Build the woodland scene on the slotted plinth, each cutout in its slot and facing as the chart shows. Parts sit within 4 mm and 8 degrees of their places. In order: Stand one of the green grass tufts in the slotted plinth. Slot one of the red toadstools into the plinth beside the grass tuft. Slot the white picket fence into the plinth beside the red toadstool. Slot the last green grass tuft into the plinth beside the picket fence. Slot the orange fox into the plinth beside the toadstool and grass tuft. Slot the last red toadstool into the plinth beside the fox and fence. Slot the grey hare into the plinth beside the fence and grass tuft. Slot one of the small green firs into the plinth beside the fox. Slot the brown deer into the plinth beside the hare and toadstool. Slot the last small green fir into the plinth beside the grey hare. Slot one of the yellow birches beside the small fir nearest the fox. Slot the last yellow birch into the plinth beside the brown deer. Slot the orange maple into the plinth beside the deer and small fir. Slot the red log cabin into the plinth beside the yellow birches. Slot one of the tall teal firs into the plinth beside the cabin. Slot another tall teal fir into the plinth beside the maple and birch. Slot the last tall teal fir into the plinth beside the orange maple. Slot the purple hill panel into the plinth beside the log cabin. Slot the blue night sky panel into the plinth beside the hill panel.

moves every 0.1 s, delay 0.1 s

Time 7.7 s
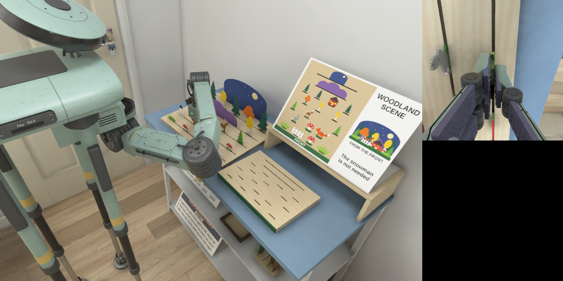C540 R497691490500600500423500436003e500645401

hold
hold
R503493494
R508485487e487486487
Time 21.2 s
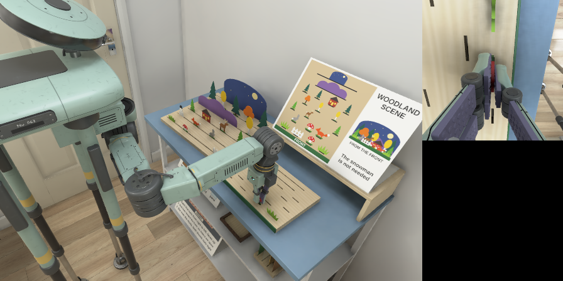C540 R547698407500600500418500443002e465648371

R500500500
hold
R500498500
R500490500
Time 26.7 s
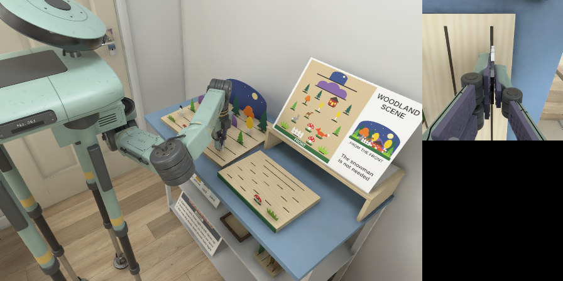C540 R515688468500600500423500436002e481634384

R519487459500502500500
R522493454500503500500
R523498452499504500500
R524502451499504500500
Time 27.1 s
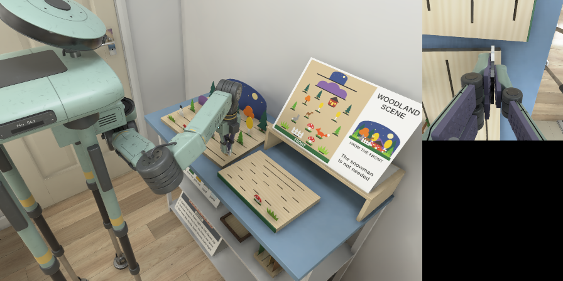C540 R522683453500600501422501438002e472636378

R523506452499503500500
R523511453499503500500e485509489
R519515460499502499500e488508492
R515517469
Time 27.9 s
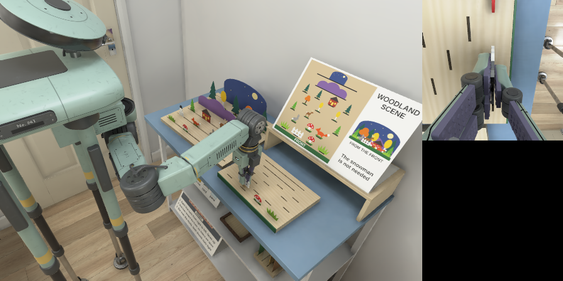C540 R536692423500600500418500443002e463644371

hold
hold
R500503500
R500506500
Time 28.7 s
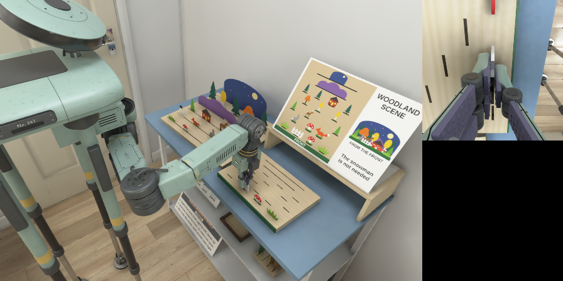C540 R536696423500600500418500443002e463646371

hold
R500504500
R500508500
R500507500
R500504500500500500510
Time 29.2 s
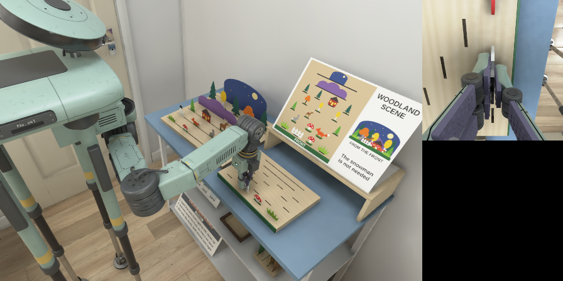C540 R536698423500600500418500443002e463647370

R500501500500500500507
hold
hold
R500498500
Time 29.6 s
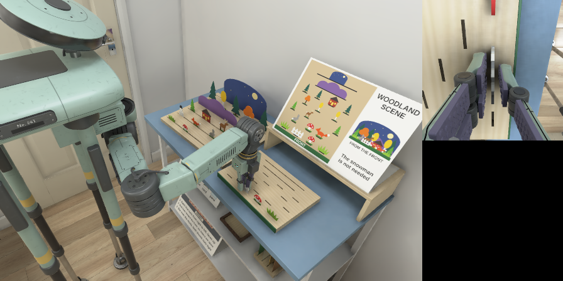C540 R536699423500600500418500443013e463647370

R500490500
R499480501
R495473507
R489472516
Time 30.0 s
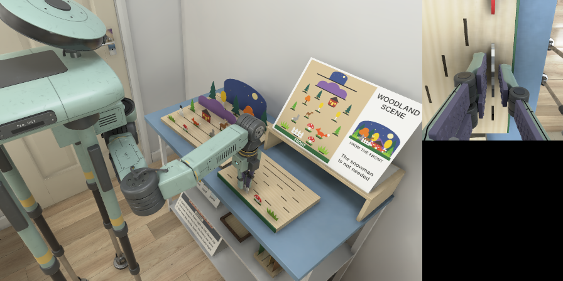C540 R536694423500600500418500443013e463645371

R480474529
R473478538500499500511
R469481544
R468485545501499501500
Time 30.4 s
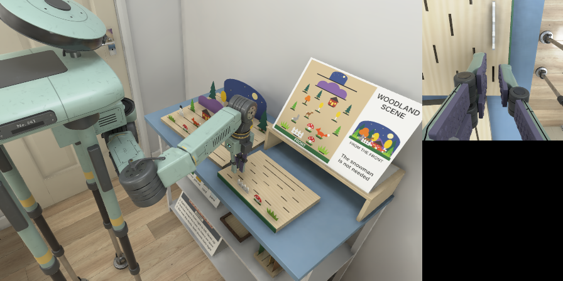C540 R528684434501600500418500443013e464639373

R467488547501499501500
R468491546
R467493548500498500500
R466495548e518480520
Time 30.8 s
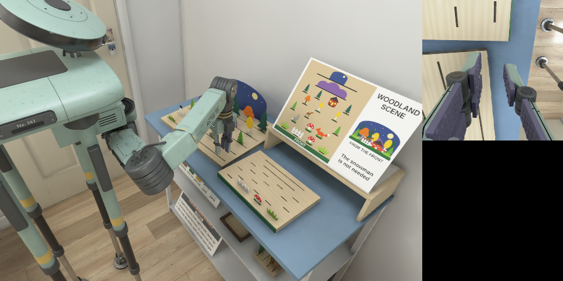C540 R515678453500600500419500442024e468632377

R466497548501498501500e521482523
R466498548e531495526
R467500547501499501500e536500530
R467501547501498501500e540504536
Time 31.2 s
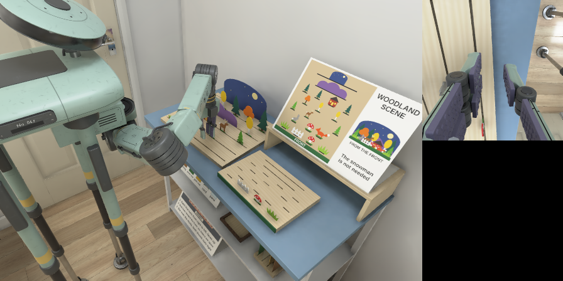C540 R500676476500600500420500440024e482626390

R466502549e539500543
R467504548501499500500e539504548
R467506548501499500500e535501554
R467507547501498500500e534506558
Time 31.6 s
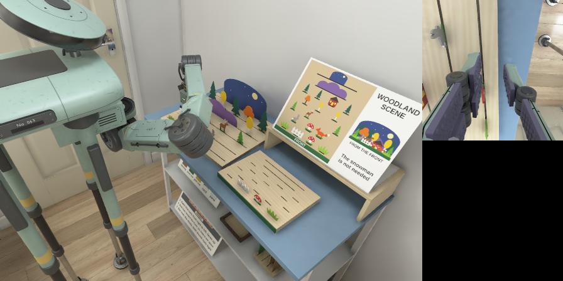C540 R486678496500600500422500438024e498626409

R467509547e529504561
R467512547501499501500e526509565
R469516545e518506564
R470518543501499500500e515512563
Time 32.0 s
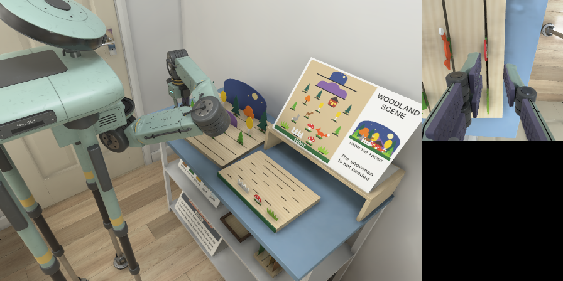C540 R473682515500600500423500436024e509628436

R475518537501499500500e511517556
R480517529e506514543
R488515518
R494512509
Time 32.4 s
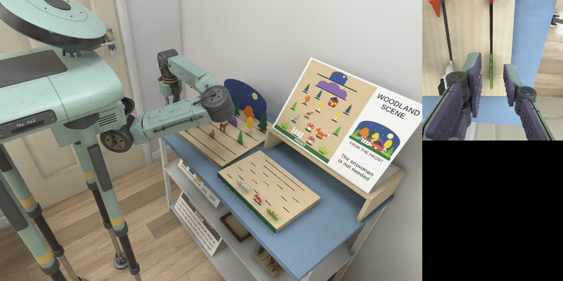C540 R463689530500600500423500436024e513632455

R498507504
hold
hold
hold
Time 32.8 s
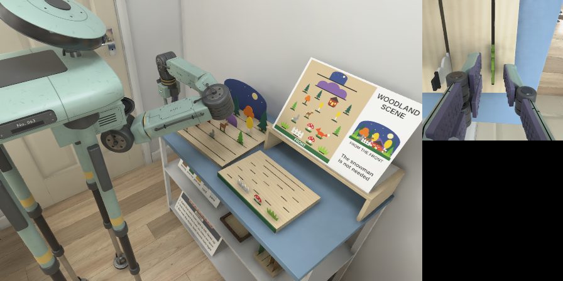C540 R463692531500600500423500436024e513633456

R500506500
R499513500
R499517500
R499518501
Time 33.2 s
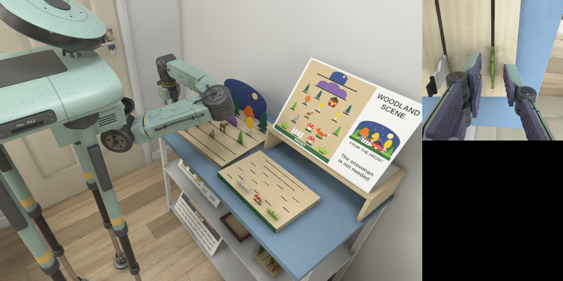C540 R462695531500600500423500436024e513634456

R500514500
R500509500
R500504500
hold
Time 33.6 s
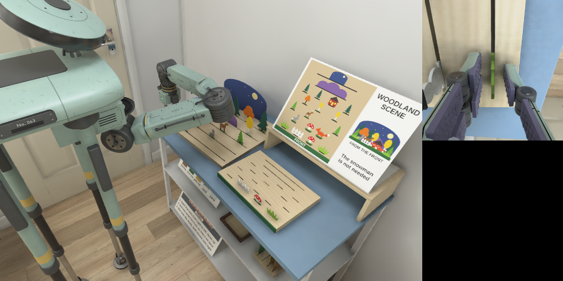C540 R462700531500600500423500436024e514636457

hold
R500500500500500500476
hold
hold
hold
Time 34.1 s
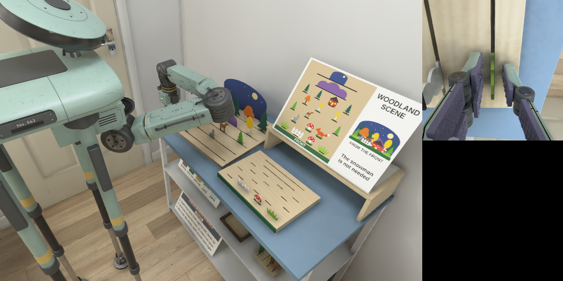C540 R462700531500600501423500436018e514636457

hold
hold
hold
hold
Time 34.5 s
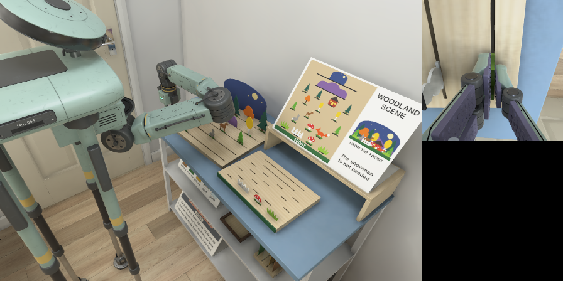C540 R462700531500600500423500436003e514636457

R500498500
R500491500
R500483500
R500477500
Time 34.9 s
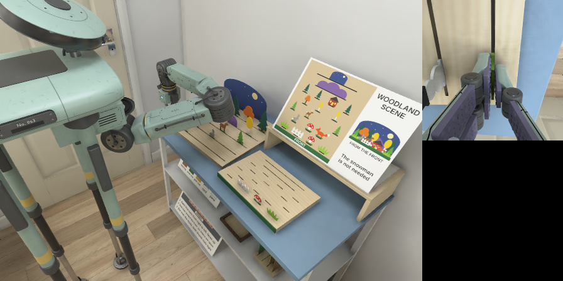C540 R462698531500600501423500436003e514636457

R500477500
R500484500
hold
hold
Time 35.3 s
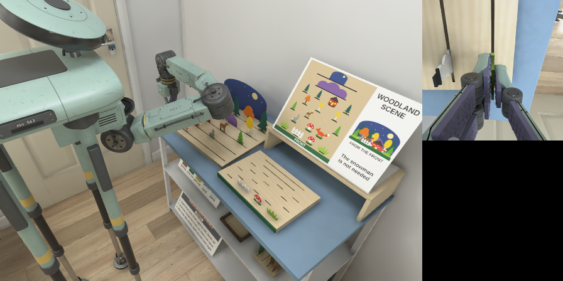C540 R462690531500600501423500436003e513632456

hold
R504493495
R509486488
R517480476
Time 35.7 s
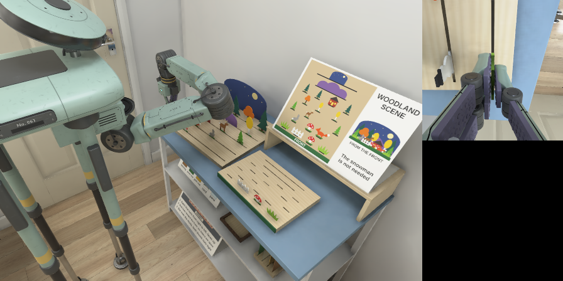C540 R463688530500600501423500436003e513632455

R523480466
R528481459499501500500
R531484456
R533488455499501500500
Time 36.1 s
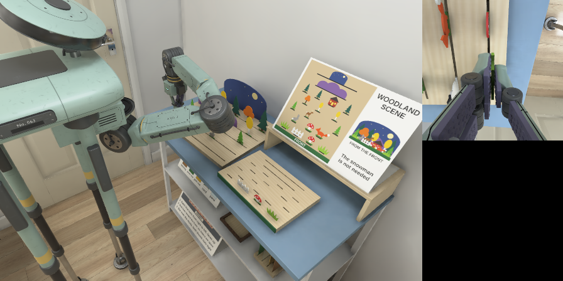C540 R473680515500600501423501436003e512633437

R533491454499502500500e480502440
R532494454e474498440
R532496454499502500500e468495442
R532499455e468500448
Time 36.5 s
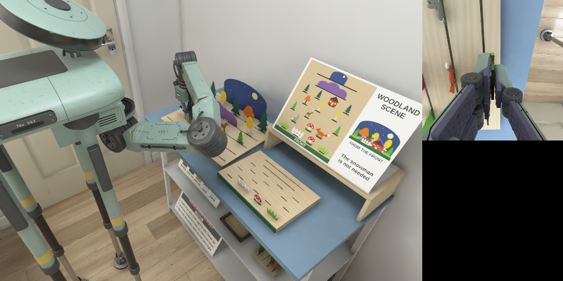C540 R486677496500600501422501438003e504635412

R533500453499502500500e463498450
R533502454e463500456
R533503454499502500500e461496462
R532505455e466502468
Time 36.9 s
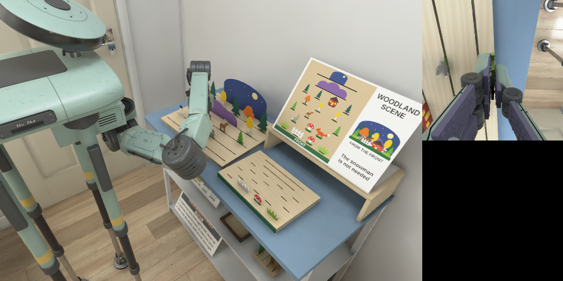C540 R499677477499600501420500440003e488635391

R532507454500502499500e466503472
R532511455e468503476
R532514455499501499500e474507480
R531517457499501499500e480512484
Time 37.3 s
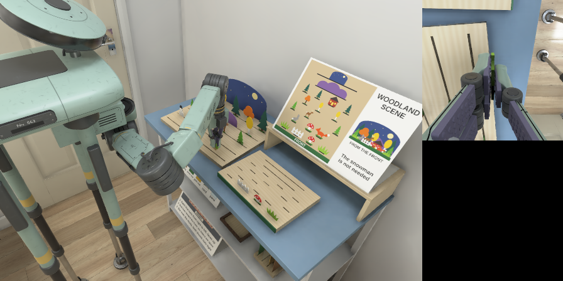C540 R512680457499600501419500442003e474636379

R529520460e480502488
R525521466e483499491
R519519473
R512517485
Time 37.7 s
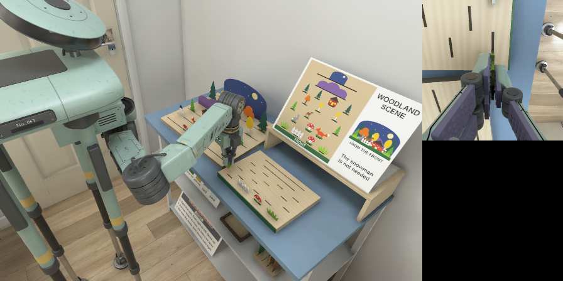C540 R523688441500600500418500442003e465639373

R506514494500501500500
R501508500
hold
hold
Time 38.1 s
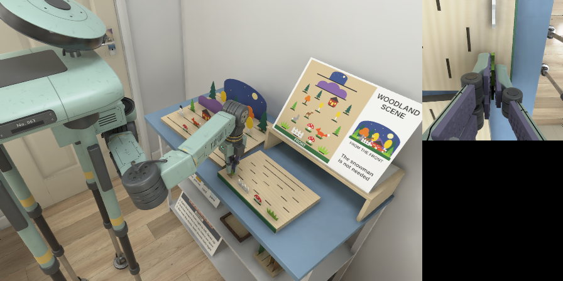C540 R525693439500600500418500443003e464642372

R500500500
hold
R500504499
R500507499
R500508499
R500506500
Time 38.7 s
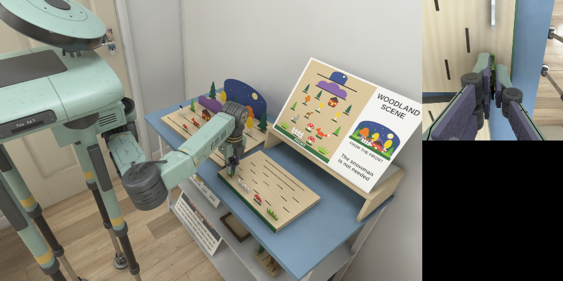C540 R525695438500600500418500443003e464643372

hold
R500501500
hold
hold
R500504500
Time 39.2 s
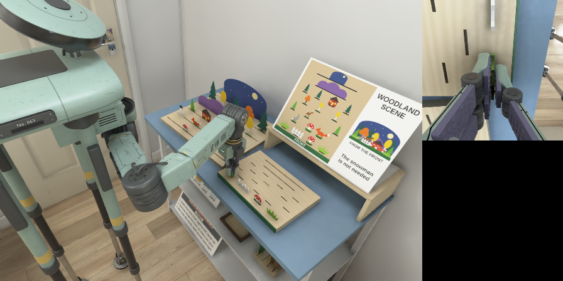C540 R525696438500600500418500443003e464643372

R500507500
R500507500
R500504500500500500510
R500501500500500500507
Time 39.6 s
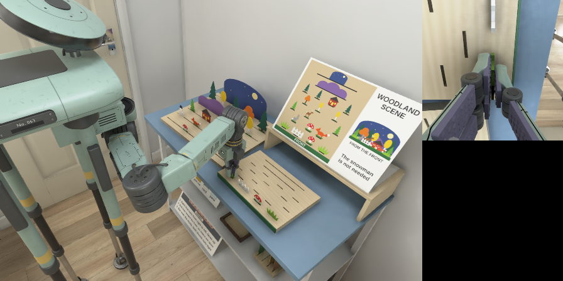C540 R525698438500600500418500443003e464644371

hold
hold
R500499500
R500491500
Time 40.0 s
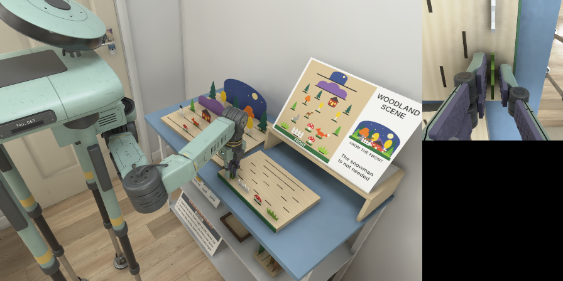C540 R525698438500600500418500443013e464644371

R499481501
R497475506
R495473514500500500511
R489477527500499500500
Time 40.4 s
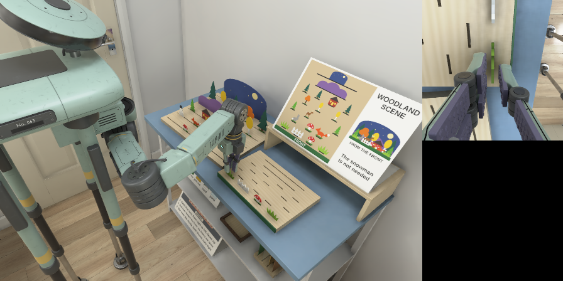C540 R524691440500600501418500443013e464641372

R483482540
R479488548500499500500
R478491550500498500500
R477494550500498500500
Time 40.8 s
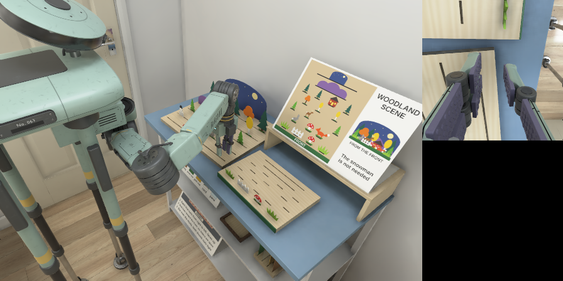C540 R518684457500600500419500442024e471634378

R478496550500498500500e526482528
R478498551e528485531
R478499551501498501500e535499534
R478500550501498501500e536503537
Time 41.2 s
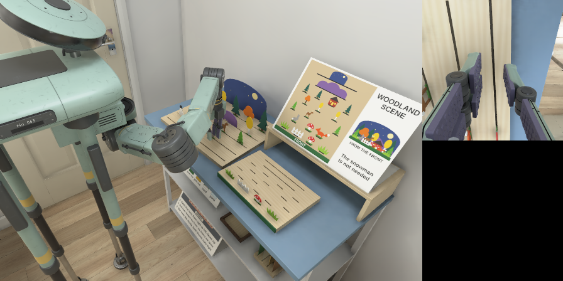C540 R507682480500600500421500439024e487628393

R478501550501498500500e533499541
R478502550500498500500e534505546
R478504549501498500500e531507548
R479507549501498500500e524499549
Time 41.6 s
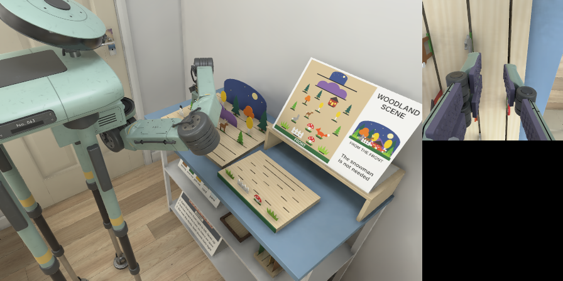C540 R498683502500600499422500437024e501629412

R480508546e521502549
R483510540501499500500e521513545
R487512531501499500500e516514535
R493512518e508508520
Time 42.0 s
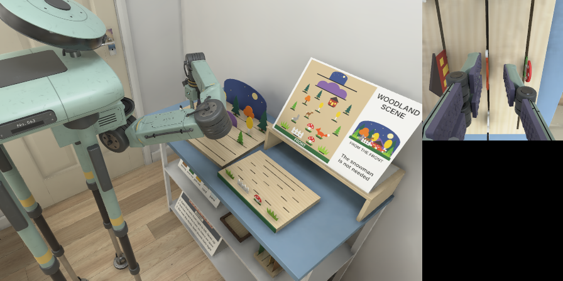C540 R492686517500600500423500436024e508630427

R495511509e503504509
R499507503
hold
R500500500
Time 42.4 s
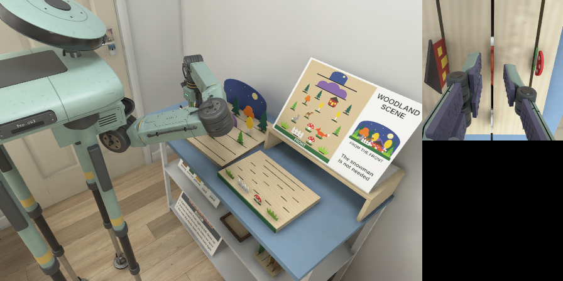C540 R491690521500600500424500436024e510632433

hold
R500501500
R500507500
R500514500500500501500
R500519500
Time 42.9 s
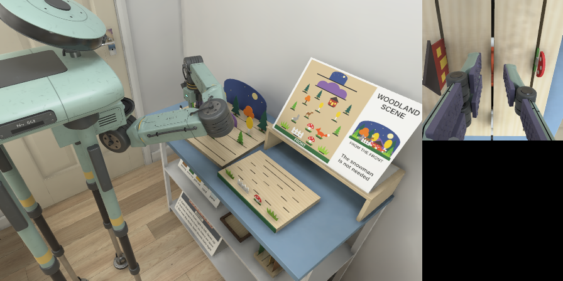C540 R491692521500600500424500436024e511633433

R500521500
R499516500
R500510500
R500504500
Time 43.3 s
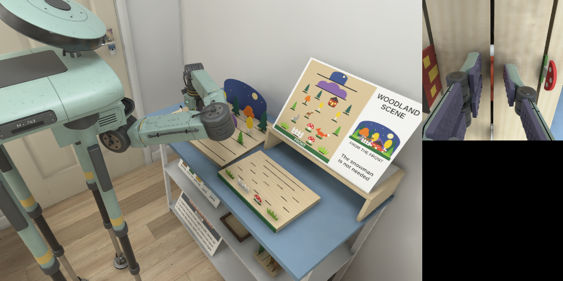C540 R491699521499600500424500436024e512637433

hold
hold
R500500500500500500476
hold
hold
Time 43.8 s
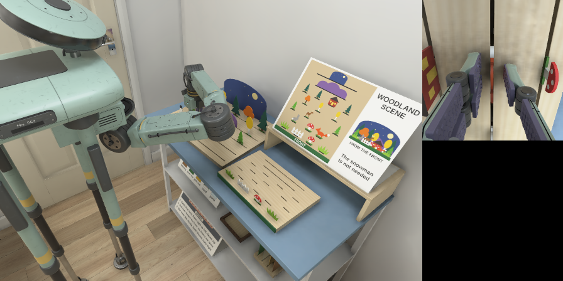C540 R490700521499600500424500436023e512637433

hold
hold
hold
hold
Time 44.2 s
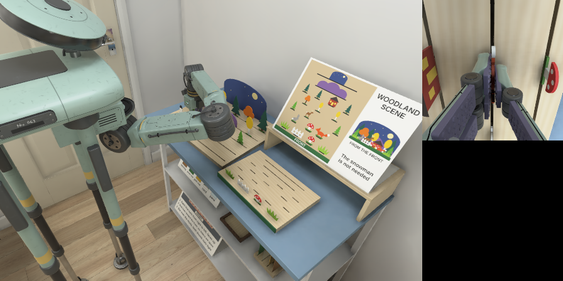C540 R490700521499600500424500436003e512637433

hold
R500499500
R500491500
R500482500
R500477500
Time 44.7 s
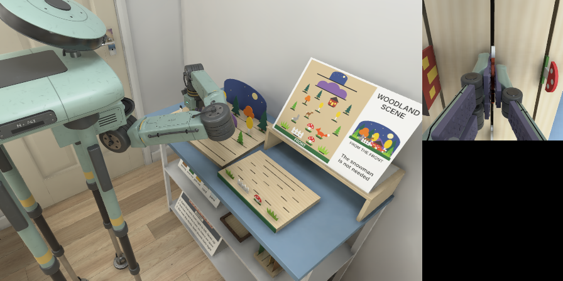C540 R491699521499600500424500436002e512636433

R500477500
R500485500
hold
hold
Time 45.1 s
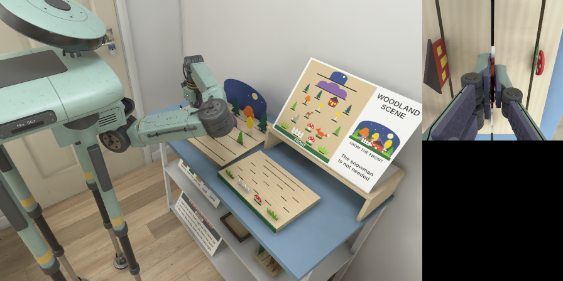C540 R491690521500600500424500436002e510633433

R500500500
R501499499
R504493495
R507487488
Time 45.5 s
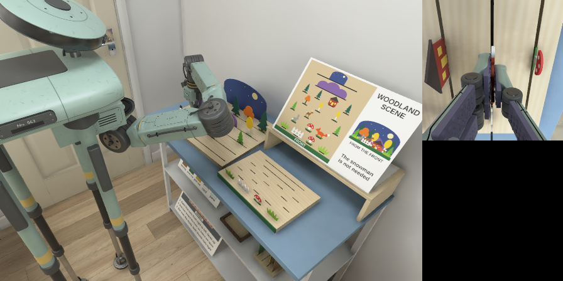C540 R491689520499600500424500436002e510632432

R514483476
R521482465
R525483459500501500500
R526485456
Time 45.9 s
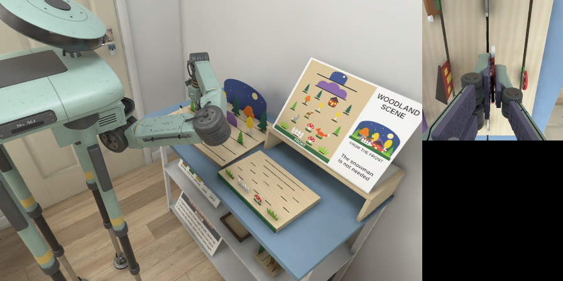C540 R499681507500600501423500436002e505633417

R527488454499501500500
R528490453499501500500
R528493453499501500500e475500462
R528495454499502500500e471492465
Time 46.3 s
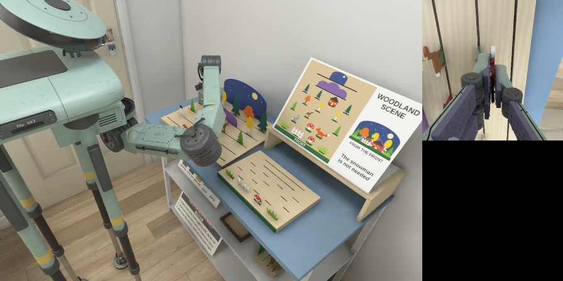C540 R510677487499600501422500437002e496636400

R529497454e473497468
R529498453e472497471
R529499452499501500500e471494474
R528500453499502499500e475498478
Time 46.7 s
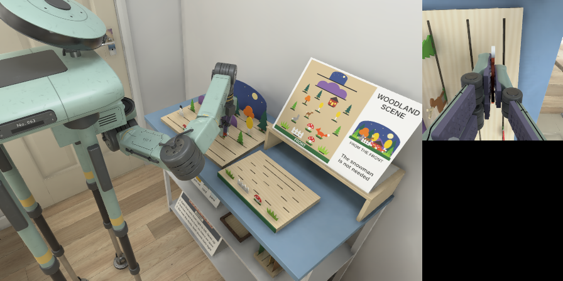C540 R520676470499600501421500438002e487635390

R528501454e481506481
R529503452e482507483
R528504453499501500500e480496487
R529505453499502500500e482493490
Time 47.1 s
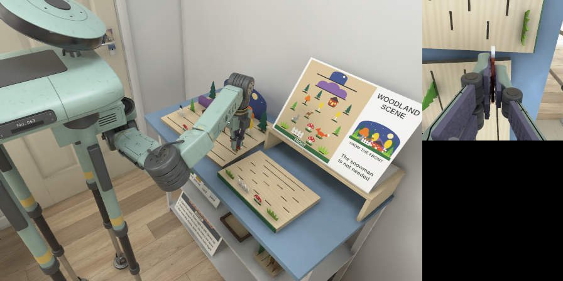C540 R533677448499600500420500440002e476635380

R528506454
R528509454500501499500
R528512453500502499500
R527513455
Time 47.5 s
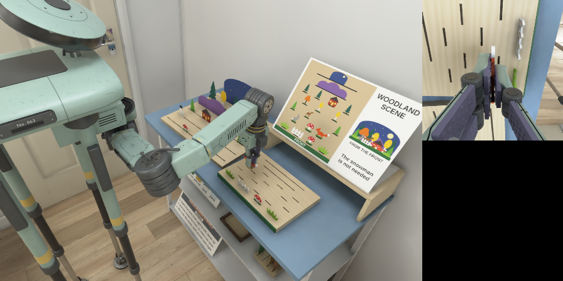C540 R544680428499600501419500442002e472638377

R527516456
R525518459
R521518467
R517517474499501499500
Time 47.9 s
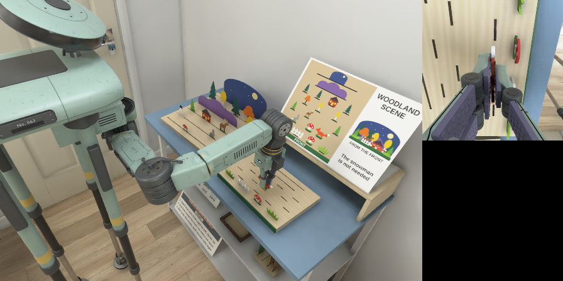C540 R554687410499600501418500442002e472643376

R510515486
R504513495
R501508499
R500502500500500500500
